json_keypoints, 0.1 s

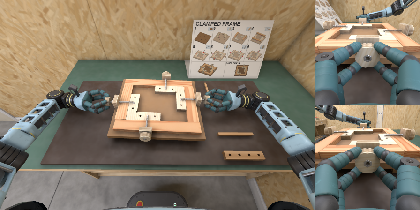R 505 -226 83, 4 100 0, 100 -4 0, 17, tips 19 -16 130, 19 17 131, -19 16 131, -19 -16 130. L 496 224 83, -5 -100 0, -100 5 0, 17, tips 19 17 129, 19 -17 130, -19 -16 130, -19 17 130. Base. Head 0 52. Camera 129 0 530, 61 0 -79, 0 -100 0
{"right": {"points": [500.1, -345.5, 83.1, 486.1, -224.9, 83.1, 523.2, -226.3, 83.0], "thumb": [18.7, -16.4, 130.0], "index": [18.6, 16.9, 130.6], "middle": [-18.6, 16.5, 130.8], "ring": [-18.6, -16.1, 130.3]}, "left": {"points": [502.0, 344.0, 83.4, 477.5, 225.0, 83.1, 515.0, 223.2, 83.2], "thumb": [18.7, 16.9, 129.3], "index": [18.6, -16.8, 129.9], "middle": [-18.6, -16.3, 130.0], "ring": [-18.6, 16.6, 129.9]}, "base": [0.0, 0.0, 0.000], "head": [-0.001, 0.907]}

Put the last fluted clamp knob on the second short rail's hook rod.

{"right": {"points": [500.5, -339.6, 83.4, 493.7, -219.2, 83.4, 516.2, -220.1, 83.3], "thumb": [18.8, -8.7, 127.4], "index": [19.6, 3.6, 126.1], "middle": [-17.6, 1.5, 124.8], "ring": [-17.6, -3.1, 125.3]}, "left": {"points": [502.2, 338.1, 83.7, 485.1, 218.8, 83.4, 508.0, 217.7, 83.4], "thumb": [18.4, 10.9, 127.3], "index": [20.6, -4.7, 125.8], "middle": [-16.6, -3.3, 125.0], "ring": [-16.6, 3.6, 124.9]}, "base": [0.1, -0.2, 0.000], "head": [0.001, 0.908]}
